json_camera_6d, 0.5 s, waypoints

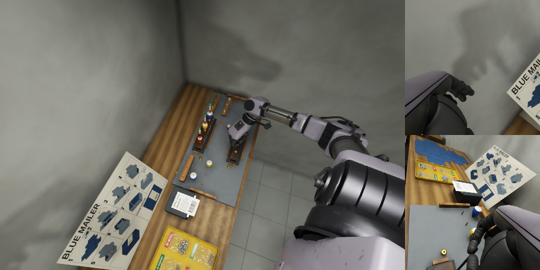R 173 47 911, 8 60 79, -88 41 -22, 0, tips 16 38 108, 21 52 110, 5 44 70, -11 40 61, -27 38 56. L -434 444 428, 0 50 87, 81 51 -29, 96, tips 15 12 123, 26 -105 124, 5 -106 125, -16 -106 122, -40 -102 103. Base. Head -54 60. Camera 987, 0 -50 -87
{"right": {"position": [0.173, 0.047, 0.911], "rotation": [0.462, 0.681, -0.568, -0.883, 0.414, -0.221], "gripper": 0.000, "thumb": [0.016, 0.038, 0.108], "index": [0.021, 0.052, 0.110], "middle": [0.005, 0.044, 0.070], "ring": [-0.011, 0.040, 0.061], "little": [-0.027, 0.038, 0.056]}, "left": {"position": [-0.434, 0.444, 0.428], "rotation": [0.583, -0.705, 0.403, 0.812, 0.507, -0.289], "gripper": 0.096, "thumb": [0.015, 0.012, 0.123], "index": [0.026, -0.105, 0.124], "middle": [0.005, -0.106, 0.125], "ring": [-0.016, -0.106, 0.122], "little": [-0.040, -0.102, 0.103]}, "base": [0.000, 0.000, 0.000], "head": [-0.948, 1.052]}

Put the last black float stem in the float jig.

{"right": {"position": [0.173, 0.049, 0.915], "rotation": [0.461, 0.683, -0.566, -0.884, 0.410, -0.225], "gripper": 0.000, "thumb": [0.016, 0.040, 0.107], "index": [0.021, 0.050, 0.109], "middle": [0.005, 0.044, 0.069], "ring": [-0.011, 0.040, 0.061], "little": [-0.027, 0.038, 0.057]}, "left": {"position": [-0.434, 0.444, 0.428], "rotation": [0.583, -0.705, 0.403, 0.812, 0.507, -0.289], "gripper": 0.096, "thumb": [0.015, 0.012, 0.123], "index": [0.026, -0.105, 0.124], "middle": [0.005, -0.106, 0.125], "ring": [-0.016, -0.106, 0.122], "little": [-0.040, -0.102, 0.103]}, "base": [0.000, 0.000, 0.000], "head": [-0.947, 1.052]}
